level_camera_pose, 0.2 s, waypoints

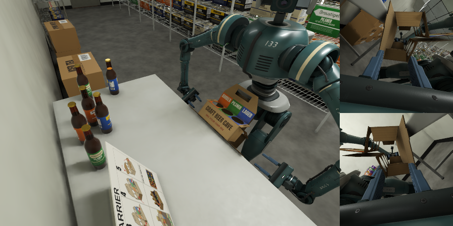R 177 746 966, 31 -10 -94, -71 63 -30, 48. L 436 750 532, -67 -9 73, 62 -62 49, 49. Base. Camera 1507, 1 65 76, 100 -1 0
R544687492531490406429563470048 L609687383433491573562438549049 B500500500

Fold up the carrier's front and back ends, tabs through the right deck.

R543695490531485406428560466048 L607696383433485573565442548049
